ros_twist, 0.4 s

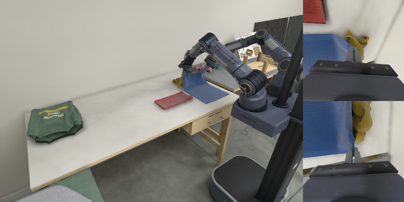R 695 -110 942, 41 34 -84, 90 1 44, 5. L 698 131 959, 44 -9 -89, 90 0 45, 3. Base. Camera -446 1163 1589, 74 -45 -50, -54 -84 -3

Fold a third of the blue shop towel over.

right_twist: {linear: {x: -0.067, y: 0.000, z: -0.026}, angular: {x: 0.00, y: -0.08, z: 0.00}}
right_gripper: {position: 0.000}
left_twist: {linear: {x: -0.073, y: 0.001, z: -0.024}, angular: {x: 0.00, y: -0.06, z: 0.00}}
left_gripper: {position: 0.000}
cmd_vel: {linear: {x: 0.000, y: 0.000}, angular: {z: 0.000}}
